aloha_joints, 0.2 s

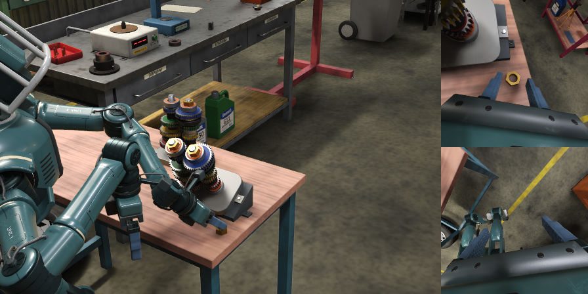R joints 107 88 -79 132 -70 110 -133, 279 -348 224, -1 0 -100, 0 -100 0, 110. L joints 86 -14 -109 67 -132 82 107, 551 -107 47, 68 19 -70, 26 -96 0, 50. Torso joints 336. Base. Camera 150 -1395 985, 27 84 -46, 95 -32 -2
[1.503, -0.250, -1.900, 1.165, -2.300, 1.427, 1.873, 0.46, 1.861, 1.544, -1.375, 2.298, -1.222, 1.927, -2.324, 1.00, 0.336, 0.000, 0.000, 0.000]

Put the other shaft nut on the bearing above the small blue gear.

[1.475, -0.242, -1.920, 1.117, -2.321, 1.367, 1.843, 0.46, 1.861, 1.545, -1.375, 2.298, -1.222, 1.927, -2.324, 1.00, 0.336, 0.000, 0.000, 0.000]
